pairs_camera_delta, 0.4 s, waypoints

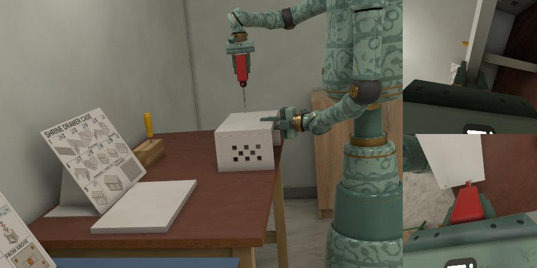R 168 -261 1977, 10 97 21, -97 5 23, 42. L 236 -41 1802, -87 0 49, 11 97 21, 17. Base. Camera 1297, -11 -97 -21

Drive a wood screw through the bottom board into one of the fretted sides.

R: position x=+2 y=+11 z=+6 rotation rx=-0.3 ry=+0.3 rz=-0.4 grip=-10 | L: position x=-1 y=+3 z=+1 rotation rx=-0.5 ry=+0.1 rz=-0.9 grip=-17 | base forward=+0 left=+0 turn_left=+0.0
